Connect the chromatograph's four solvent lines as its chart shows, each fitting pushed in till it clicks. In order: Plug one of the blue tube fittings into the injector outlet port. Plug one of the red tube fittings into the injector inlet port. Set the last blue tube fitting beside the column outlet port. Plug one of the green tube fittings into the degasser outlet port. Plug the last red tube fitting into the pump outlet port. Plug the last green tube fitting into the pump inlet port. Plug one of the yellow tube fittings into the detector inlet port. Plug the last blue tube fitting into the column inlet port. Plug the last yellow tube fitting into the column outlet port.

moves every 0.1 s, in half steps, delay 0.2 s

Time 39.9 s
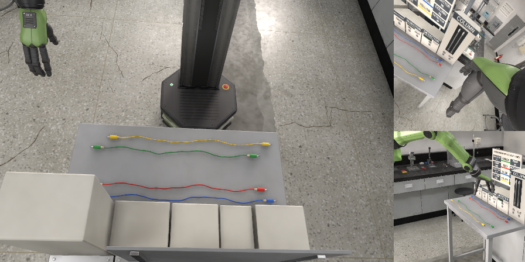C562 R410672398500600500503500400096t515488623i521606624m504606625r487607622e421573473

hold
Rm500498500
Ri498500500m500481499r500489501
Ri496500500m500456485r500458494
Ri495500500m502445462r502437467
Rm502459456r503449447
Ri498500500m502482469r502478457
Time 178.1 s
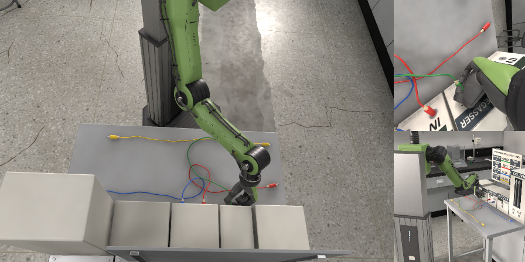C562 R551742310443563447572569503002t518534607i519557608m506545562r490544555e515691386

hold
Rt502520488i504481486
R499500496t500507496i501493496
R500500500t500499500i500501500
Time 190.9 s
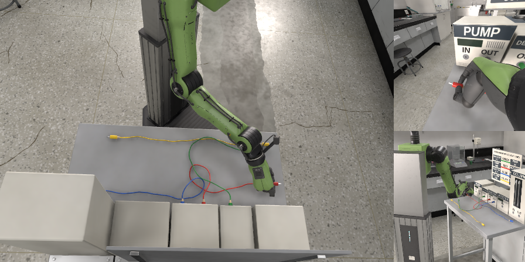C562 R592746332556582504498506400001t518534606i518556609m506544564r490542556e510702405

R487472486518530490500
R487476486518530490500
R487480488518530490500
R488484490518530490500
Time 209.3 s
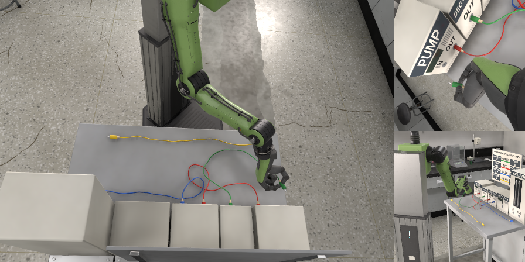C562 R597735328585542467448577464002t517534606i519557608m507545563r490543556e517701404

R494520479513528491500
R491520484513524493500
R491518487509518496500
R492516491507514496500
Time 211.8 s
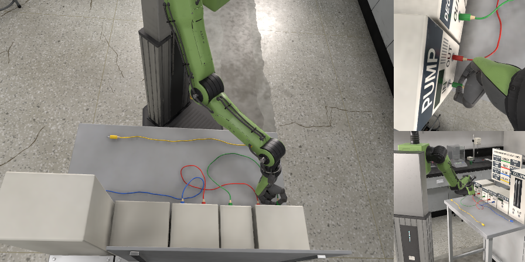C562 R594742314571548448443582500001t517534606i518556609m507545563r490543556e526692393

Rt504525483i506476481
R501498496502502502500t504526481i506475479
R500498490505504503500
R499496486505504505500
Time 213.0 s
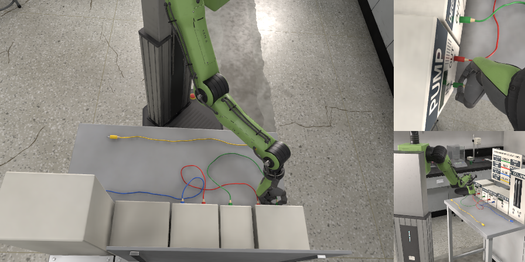C562 R594742312567554449440580506000t515536606i518557610m507545563r490543556e530689390

R500500500t500498500i500501500
Rt500497500i500503500
R502500502t500496500i500504500
R503502505498498498500i499506499m500500502r500499502
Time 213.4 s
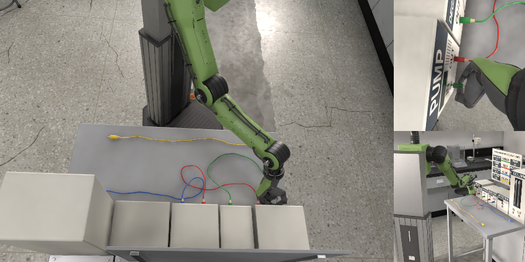C562 R593741312567554448440580506002t515534606i518558610m507545563r490543556e529689390

R505504513495496497500t501500500i499504499m500499506r500499505
R506508519495496493500t502501500i500501498m500498507r500497506
R506506521494496491500t502501500i500499499m499499507r500498506
R504504518495496493500m499500506r500499505
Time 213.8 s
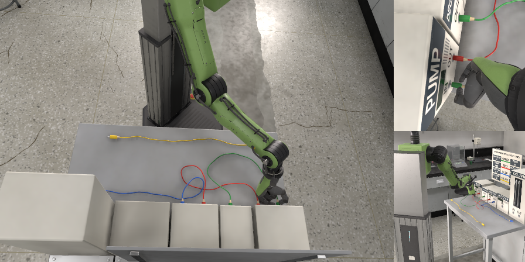C562 R595742314569551449442582503006t516532606i518563609m507544568r490541560e528691392

R502500510i500499500r500500504
R501500504498498498500t501500500
hold
hold
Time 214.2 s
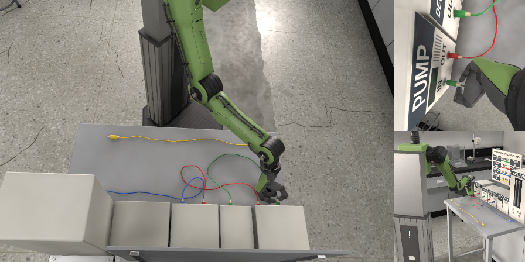C562 R595742317572547449445583500006t517532606i518562608m506543573r490540565e526693395

Rm500500501
Rt500504500i501495500
hold
Rt500504500i501494500
Ri500494499
Ri500495499
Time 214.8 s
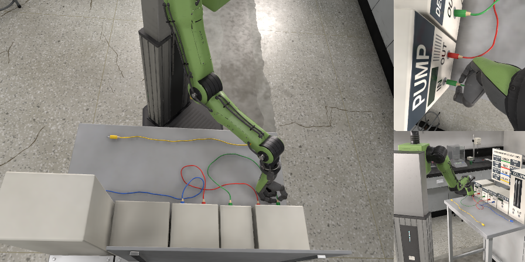C562 R595742317572547449445584499001t518535606i519559608m506543574r490540566e526694395

Rt500501500
Rt500499499i500498499
Rt500502498i501495498m500500499r500500499
Rt501506497i502492496m500500497r500500497
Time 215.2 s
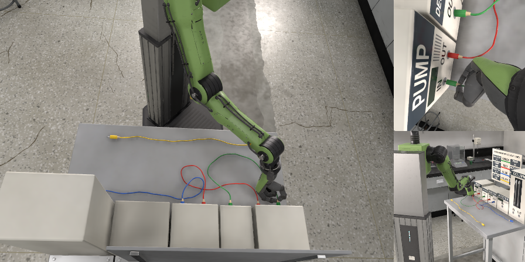C562 R595742317572547449445583499000t518536606i519555608m506543574r490540566e526694395

Rt501508496i502492495m500500497
Rm500500497r500500497
Ri500492496m500500497r500500497
Rm500500497
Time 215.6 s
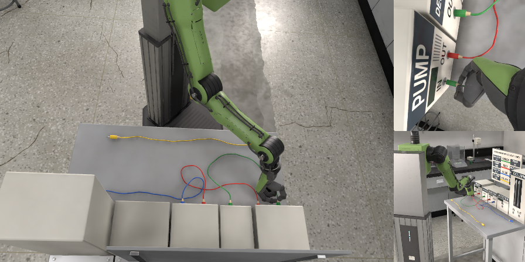C562 R595743317572547449445583499000t518537606i520553608m506543572r490540563e526694395

Rt500506498i500494497m500500497r500500497
R500500498i502493496m500500497
R498498492t501507497m500500497r500501497
R500496488500500502500m500500497
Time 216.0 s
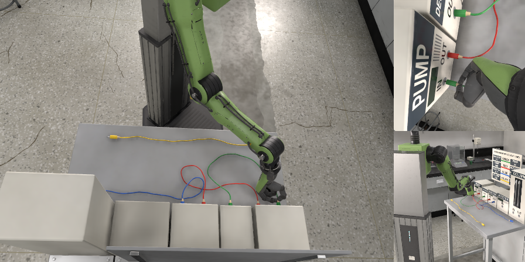C562 R595742317572547449445584499000t518537606i519552608m506543568r490540560e526694395

R501494484t501508497i500492495r500501498
R502492477498500500500m500501498r500501498
R503490473498500500500
R502484469t500509496i496493495m500501499r499501499
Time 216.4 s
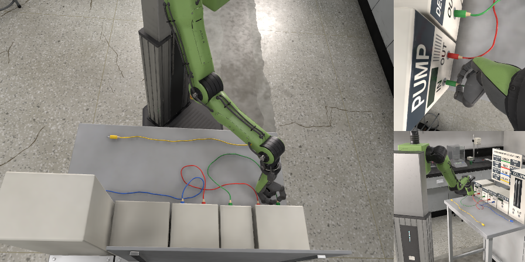C562 R595743317571549449444583500000t518537606i523553609m506543564r490541557e526693394

R504482467496500499500
R503482465
R503486465
hold
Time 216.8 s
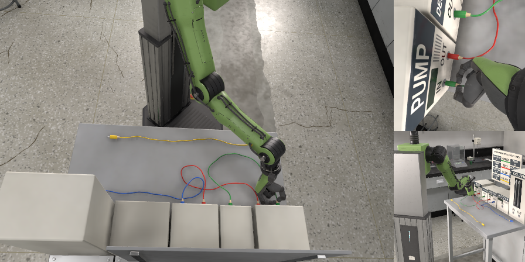C562 R595743316570550449443582501000t518536605i523552607m506544563r489543556e527692393

R503486465496500499500
hold
hold
R507486474495498497500
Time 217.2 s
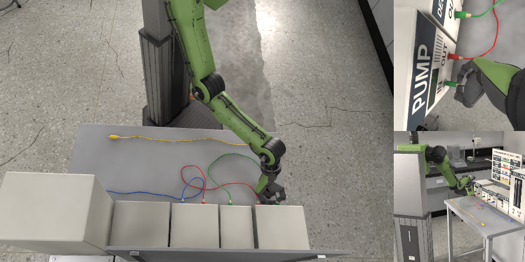C562 R594743316570550449442582501000t517536605i523552607m506544563r489543556e527692393

R509488484495498495500
R508490490497498494500
R509492492
R507492486
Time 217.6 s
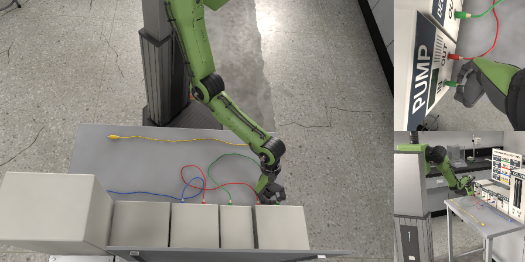C562 R594743316570549449443582501000t518536605i523553607m506544563r489543556e526693394

R508490480
R507488474498498500500
R506486468
R506486466496500501500
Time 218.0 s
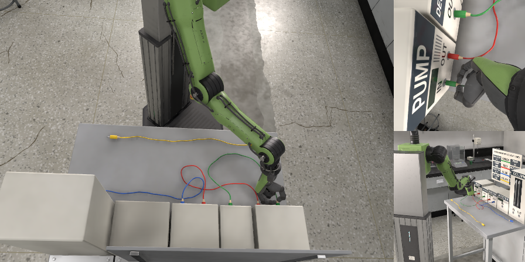C562 R595743316571549449444583501000t518537605i523553608m506544563r489543556e527693394

R504490469
R502488469
hold
hold
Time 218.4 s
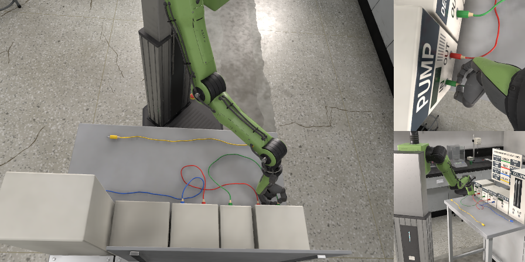C562 R595743315570550449442582501000t518537605i523553607m506544563r489543556e528691392

R503494485498500498500t501507498i498493497r501500501
R500498498500500500500t500500501i497500499m500499505r501499504
R495496505t499492501i495511500m500499509r500499505
R488492513500498502500t500490502i496514500m500500508r500497507
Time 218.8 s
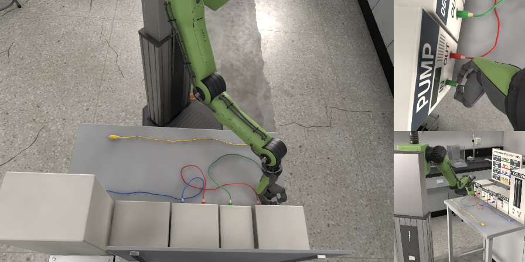C562 R595743315570550449443582501000t518537605i522553608m506544563r489543556e527691393

R488482523498496502500t500490501i497513500m500500506r500498507
R492472530496490503500t500495500i498508500m500500502r500499505
R502466532495484503500t500499499i499504500m500500502
R512464530490476502500i500501500
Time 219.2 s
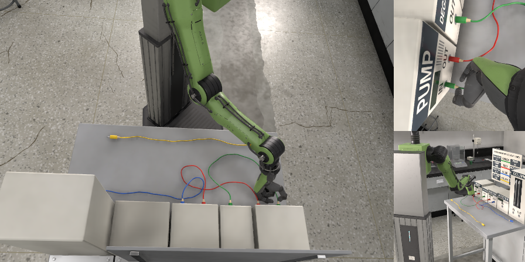C562 R593741317570550449442581501012t517527607i517566608m506544572r490540564e525694395

R512466530486470503500i500498500
R507472533485468505500
R501478535483466507500
R498482533483466507500
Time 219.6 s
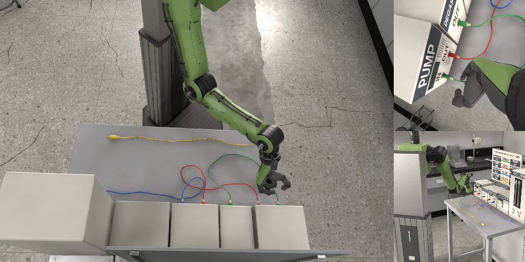C562 R594734324577549458441580486015t517526606i517569608m506544574r490540566e521697399

R498486531481468508500
R496490531481468508500
R494494532482468510500
R494494532482468510500
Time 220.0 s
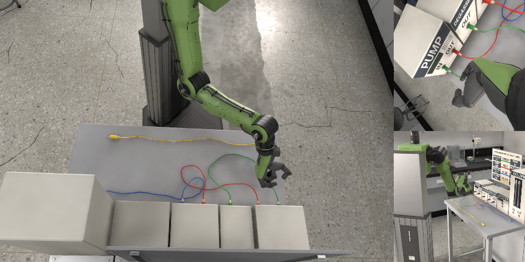C562 R594730331582549471443573462014t517526606i517568608m506544574r490540566e516701404

R494494532482468510500
R494496534482468510500
R494498534482468510500
R494500532480468510500
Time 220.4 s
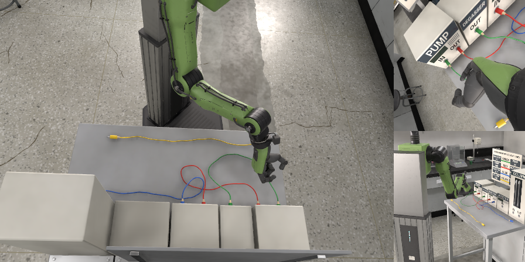C562 R593728338584552484450563440014t517526606i517568608m506544574r490540566e510703409

R492500532480470512500
R492502534480470512500
R493504536480470512500
R493504536480470510500
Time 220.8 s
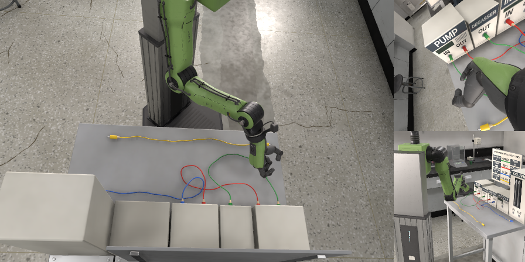C562 R591728345582557495461549422014t517526606i517568608m506544574r490540566e505705414

R491506536480470510500
R491510536480470512500
R491514538480470512500
R493516538480470512500
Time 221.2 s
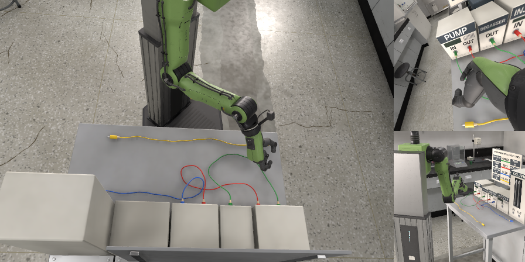C562 R589729353577563504476534409014t517526606i517568608m506544574r490540566e501707419

R492522540478470513500
R490526541478470514500
R490532541480472514500
R491534538482474512500
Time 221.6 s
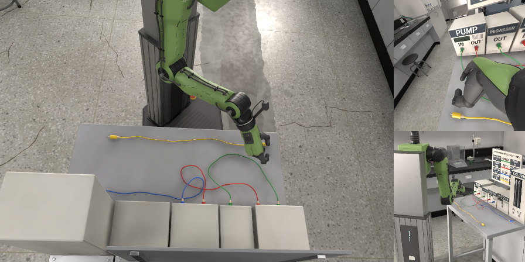C562 R587733361569571509495518402014t517526606i517568608m506544574r490540566e496708426

R491534536484478511500
R492528530486480511500
R494522524489486508500
R495516517493490505500
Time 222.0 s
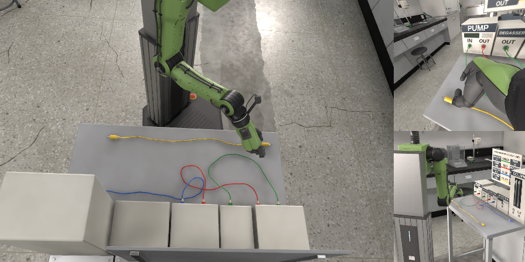C562 R584740368560579511512505401014t517526606i517568608m506544574r490540566e493708433

R498510511496494503500
R499504506
R500502502498498500500
hold
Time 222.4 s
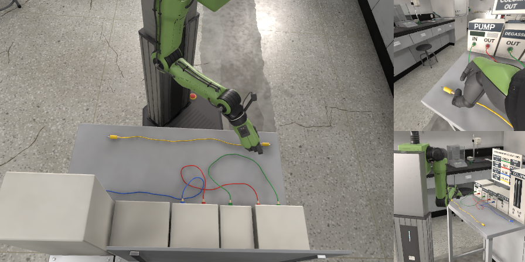C562 R583744372556582511520500402014t517526606i517568608m506544574r490540566e492708437

R500500500500500500500
hold
hold
R509508502
R517514505502498500500
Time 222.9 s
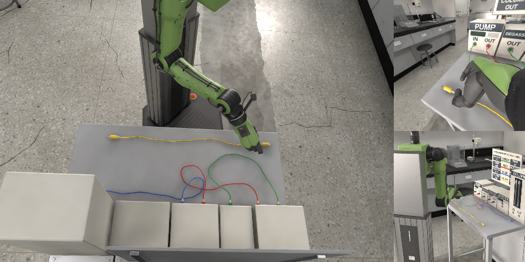C562 R582744372556582511521499402014t517526606i517568608m506544574r490540566e492708437

R528520507
R530524506500496500500
R526526507500496500500
R522522506
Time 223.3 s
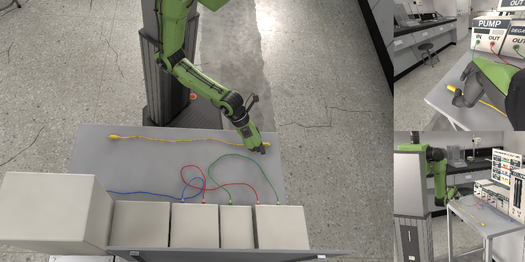C562 R587748374556582513523500403014t517526606i517568608m506544574r490540566e496708437

R513520504500498500500
R507516503
R502510502
R502502500
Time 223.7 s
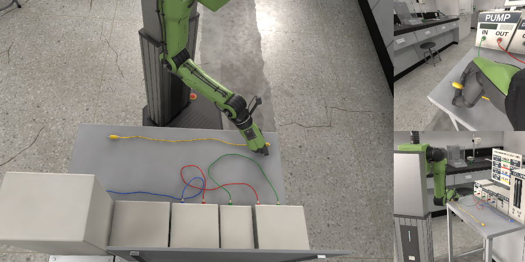C562 R590752375555582514525500403014t517526606i517568608m506544574r490540566e499708438

hold
hold
Rt500503500i500496500
Rt501504500i501495500
Ri501495500
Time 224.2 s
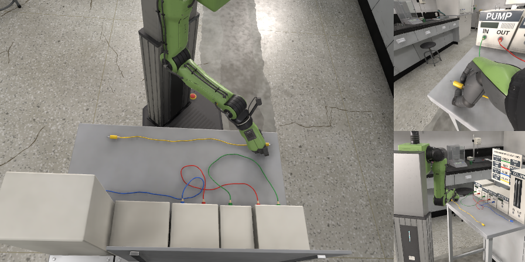C562 R591753375556582514525500403014t517526606i517568608m506544574r490540566e500708437

Rt500503500i500495500
Ri501495500
Rt500502500i501495500
Rt500503500i501495500
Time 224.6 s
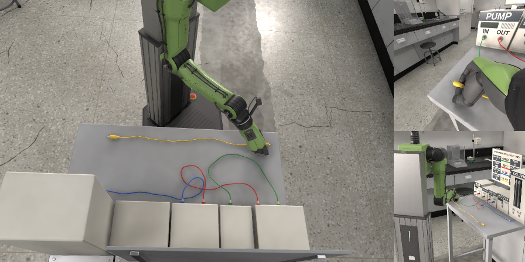C562 R591753375556582514525500403006t518531606i518560608m506544574r490540566e500708437

Rt500503500i500495500
Rt500500499i500499500
Rt501508495i502491494m500500499r500500499
Rt503518489i504483487m500500497r500500497
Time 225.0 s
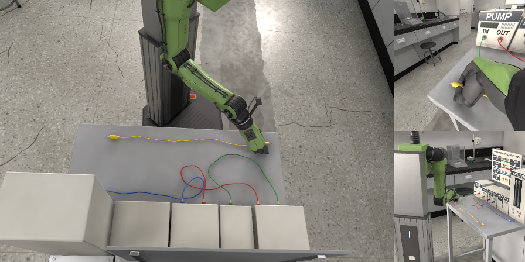C562 R591753375556582514525500403002t517533607i519557609m506544574r490540566e500708437

Rt504525485i505478482
Rt503520487i504481485m500500497r500500497
Rt502516490i503484489m500500497r500500497
Rt502512493i503488492m500500497
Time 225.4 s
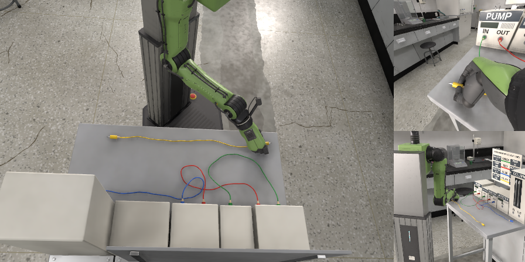C562 R591753375556582514525500403001t517534607i519556608m506544571r490540563e500708437

Rt501510494i502489493m500500497r500500497
Rm500500497r500501497
R500498500
R500488500m500500497r500501498
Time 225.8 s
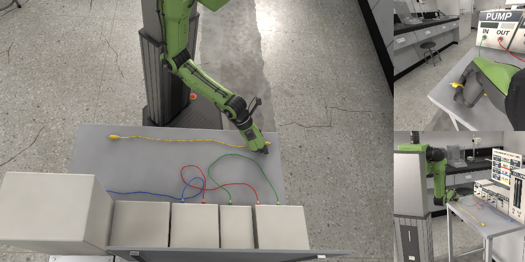C562 R591753375556582514525500403001t518534607i518557608m506544567r490540559e500708437

R498476498
R487462488504506497500m500501498r500501498
R473452477507514496500
R456446462509520496500
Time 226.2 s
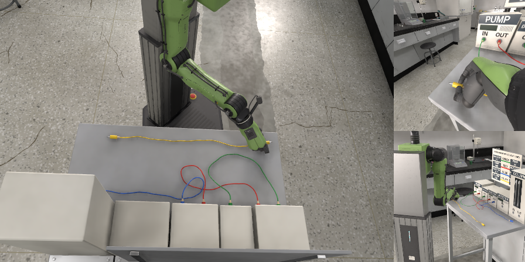C562 R590750374556582514524500403001t517534607i519557608m506544564r490541557e499708438

R442442452510524498500
R430446445510528500500
R425450441510532500500t502513492i503487491m500500499r500501500
R421460442508534500500t502516490i503485489
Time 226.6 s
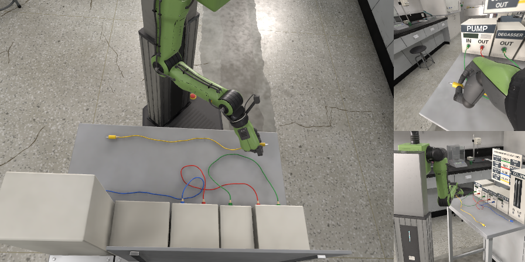C562 R580738366559580510509506401002t518534607i519557608m506545564r490542556e492708432

R419466443509536502500t502518488i504482487
R418474445507536503500t503520486i505480485
R418478447505536505500t503523484i505479483
R419486449505536505500t503524483i505478482
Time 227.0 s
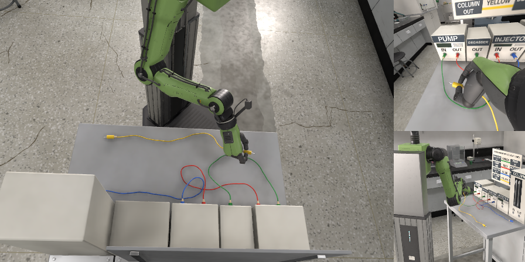C562 R564730354560580501484513402002t518534607i519557608m506545563r490543556e479704419

R421488452505538505500
R422492454503538504500
R422494456501536504500t503521485i505479484
R423498460501536506500i505480484
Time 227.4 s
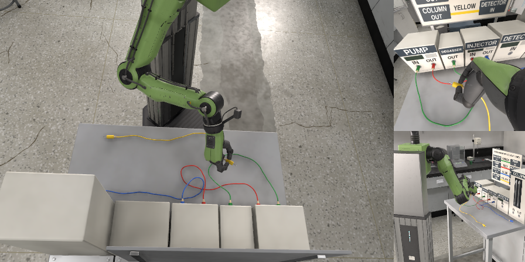C562 R547727343556582488459515410001t517534607i519557608m506545563r490543556e467697408

R423498462501538506500t502517489i504483488m500501499r500501499
R424500466499538506500t502512491i503487491m500501498r500501498
R426502468499536504500t501510493i502489493m500501499r500501499
R427504470497536505500
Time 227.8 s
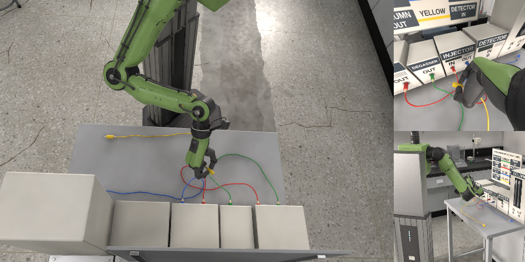C562 R531727334548584474436514425002t517534607i518557608m506545562r490544555e458689400

R425508472497536505500m500500501r500500501
R426510474497538505500
R426514474497538505500
R424518476495536505500
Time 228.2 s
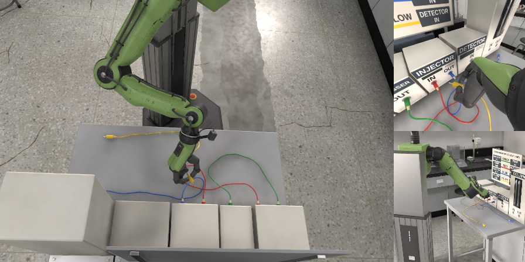C562 R515729328538584461418511444002t518534606i518557608m506546562r490544555e453683396

R422522479495536505500
R423528483497536505500
R427532484497534505500
R436532488496530503500
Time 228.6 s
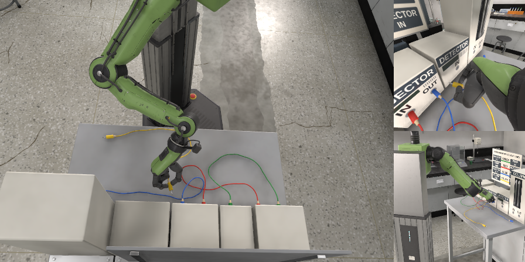C562 R499733322523584451406507467002t518534606i518557608m506546562r490544555e451680394

R445530490496524503500
R456526494498518502500t501510494r500499500
R469518496498514502500
R483510497
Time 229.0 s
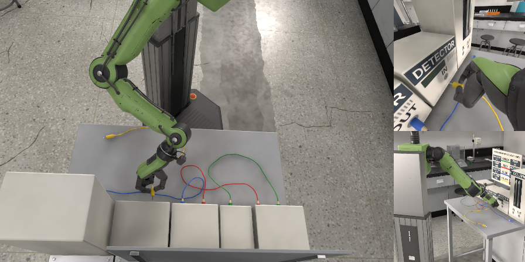C562 R484740319510583445401504487002t518534606i519557608m506546562r490544555e451680394

R491504498500504500500
R496502501500502500500
R498500500500502500500
R500500500
